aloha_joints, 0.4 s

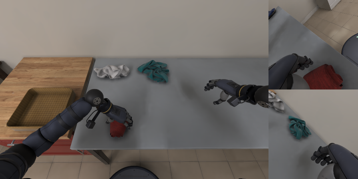R joints 24 90 -47 118 53 -26 34, 476 -376 982, 17 5 -98, 95 25 17, 59, tips 15 10 125, 21 84 126, 4 84 126, -12 85 122, -27 87 109. L joints 23 31 -45 108 63 -82 -51, 381 83 851, 1 10 -99, 18 98 10, 96, tips 15 13 123, 21 -105 124, 4 -106 125, -13 -107 122, -27 -102 104. Torso joints 773. Base. Head 0 52. Camera 125 0 1477, 62 0 -79, 0 -100 0
[0.403, 0.543, -0.778, 1.885, 1.102, -1.424, -0.895, 1.00, 0.015, 0.013, 0.123, 0.021, -0.105, 0.124, 0.004, -0.106, 0.125, -0.013, -0.107, 0.122, -0.027, -0.102, 0.104, 0.421, 1.576, -0.821, 2.066, 0.932, -0.453, 0.590, 0.62, 0.015, 0.010, 0.125, 0.021, 0.084, 0.126, 0.004, 0.084, 0.126, -0.012, 0.085, 0.122, -0.027, 0.087, 0.109, 0.773, 0.000, 0.000, 0.000, 0.002, 0.907]

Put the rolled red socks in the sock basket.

[0.381, 0.536, -0.794, 1.836, 1.084, -1.379, -0.938, 1.00, 0.015, 0.013, 0.123, 0.021, -0.105, 0.124, 0.004, -0.106, 0.125, -0.013, -0.107, 0.122, -0.028, -0.105, 0.102, 0.421, 1.576, -0.821, 2.066, 0.932, -0.453, 0.590, 0.62, 0.015, 0.009, 0.125, 0.021, 0.083, 0.126, 0.004, 0.084, 0.125, -0.012, 0.085, 0.122, -0.027, 0.087, 0.109, 0.773, 0.000, 0.000, 0.000, 0.001, 0.907]
